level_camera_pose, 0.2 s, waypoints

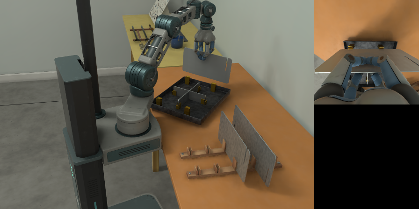R 257 639 1587, 0 100 0, 21 0 -98, 2, tips 0 -10 156, 10 0 157, 0 11 156, -10 0 157. Base. Camera 850, 0 51 86, 100 -1 0
R564660647500600500521500402002t500500500i500500500m500500500r500500500 B500500500

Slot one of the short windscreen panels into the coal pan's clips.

R564660647500600500521500402000t500525482i460500465m500461467r541500463 B501500500
